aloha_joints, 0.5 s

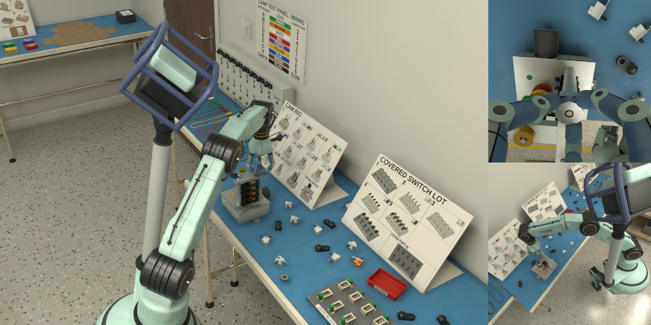R joints -63 40 57 -9 79 155, 285 550 185, -1 0 -100, -2 -100 0, 23, tips 0 -19 146, 17 6 146, -16 14 146. Torso joints 189. Base. Camera 88 -1042 1284, 7 83 -55, 100 -9 -1
[-1.096, 0.700, 0.986, -0.158, 1.375, 2.711, 0.16, 0.000, -0.019, 0.146, 0.017, 0.006, 0.146, -0.016, 0.014, 0.146, 0.189, 0.000, 0.000, 0.000]

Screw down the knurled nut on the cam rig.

[-1.097, 0.700, 0.986, -0.158, 1.377, 2.710, 0.23, 0.000, -0.024, 0.146, 0.022, 0.010, 0.146, -0.020, 0.015, 0.146, 0.189, 0.000, 0.000, 0.000]
